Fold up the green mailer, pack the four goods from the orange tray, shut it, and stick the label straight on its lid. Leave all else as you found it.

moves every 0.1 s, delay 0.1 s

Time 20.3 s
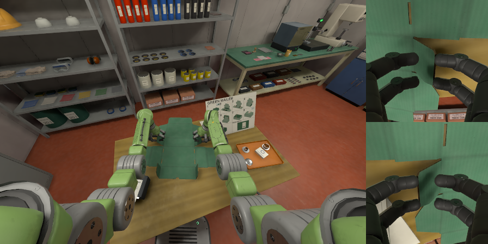C549 R528690372483599501401483502016t518486628i518517631m482517631r482486628e545620295 L457690374517599500401517502016t518514628i518482630m482482630r482514628e449626297

R465496499t500502501 L535496498t500499501
R464503499t500499502r500499502 L536503498t500501502r500502502
R467511499t500497503r500496503 L533511498t500504503r500504503
R474518498t500495504r500494504 L527518498t500505504r500505504
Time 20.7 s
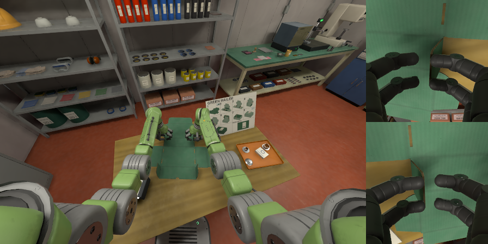C549 R514690372483599500401483502013t518489627i518517631m482517631r482489627e539619297 L471690373517599499401517502014t518512628i518482630m482482630r482512628e455626297

R480522499t500494504r500494504 L521522498t500506504r500505503
R486520499t500495503r500496502 L515519499r500504502
R491519498 L509519497t500502500
R495517497t500498500 L505517498
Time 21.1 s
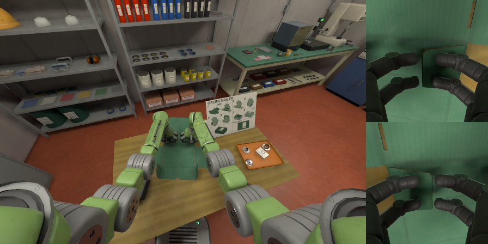C550 R508699371483599500402483502019t518482631i518517631m482517631r482483631e536620297 L478699372517598499402517502020t518517631i518482630m482482630r482517631e458626296

R498512498r500499500 L501513498
R500507499 L500507498
R502497499t500499500 L499496499
R503484499 L499484499
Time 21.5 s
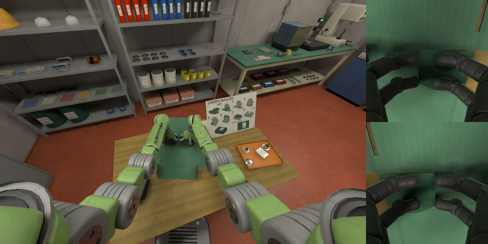C549 R507702371483598500402483502020t518482631i518517631m482517631r482482631e536620298 L478702372517598499402517502020t518518630i518482630m482482630r482518631e458627297

R506471496 L495471497
R512461491t500501500 L489461491e494502491
R521460484 L479460485e491506487
R530466478 L469467480
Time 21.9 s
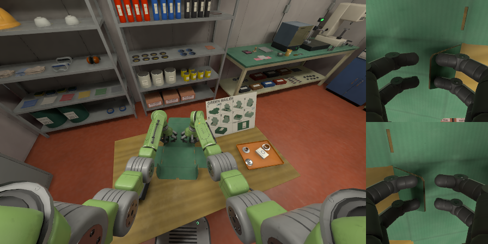C550 R512689368482598501402482502020t518482631i518517631m482517631r482482631e539621292 L473689369517598500402517502020t518518630i518482630m482482630r482518631e455629292

R538480475 L461480476
R543492474 L456491475
R545501474 L454500477
R546506475 L453506478
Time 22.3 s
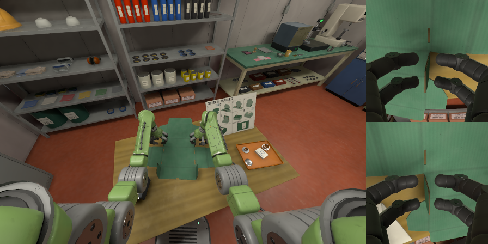C549 R529685358482598501402482502019t518482631i518517631m482517631r482482631e546625281 L456685360518598500402518502020t518518630i518482630m482482630r482518631e449633284

R547511477 L453510479
R547514479 L454514480
R545517480 L454517482
R544518481 L455518482
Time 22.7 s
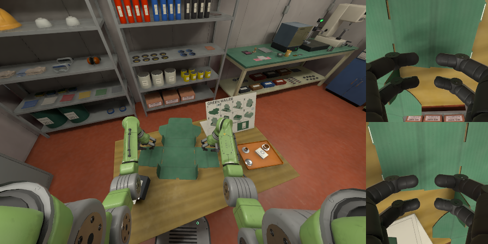C549 R548690350482598501402482502019t518482631i518517631m482517631r482482631e552628272 L437690352518598499402518502020t518518630i518482630m482482630r482518631e443636278

R540520482 L460519485
R533522485 L468522487
R521522490 L480522491
R509519495 L492518495
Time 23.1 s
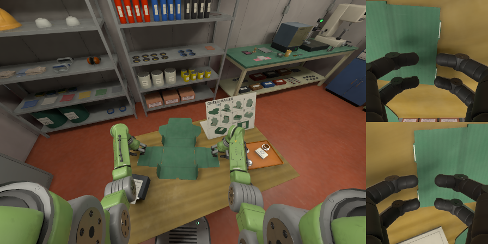C549 R562699344482598500402482502019t518482631i518517631m482517631r482482631e556631269 L423699347518598499402518502020t518518630i518482630m482482630r482518631e439638275

R501512499 L499511499
L501505500
hold
hold
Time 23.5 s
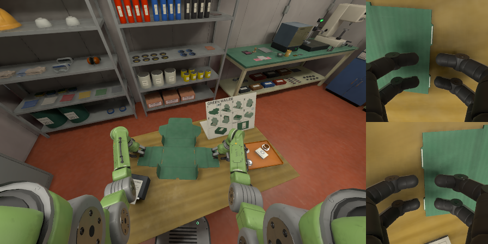C549 R562702344482598500402482502019t518482631i518517631m482517631r482482631e556632269 L423702347518598499402518502020t518518630i518482630m482482630r482518631e439639275

hold
hold
R499506499 L501505498
R498511499 L502510497501500500500
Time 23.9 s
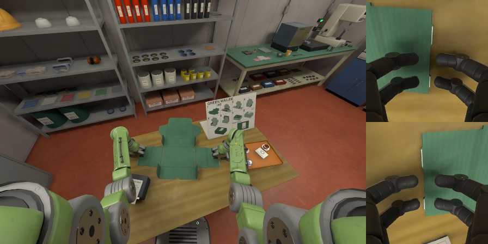C549 R562703344483598500402483502019t518482631i518517631m482517631r482482631e556632269 L423703347517598499402517502020t518518630i518482630m482482630r482518631e439639275

R498511499 L503511497
R497508500 L503508498
R495504499 L505504499
R493502499 L507501499
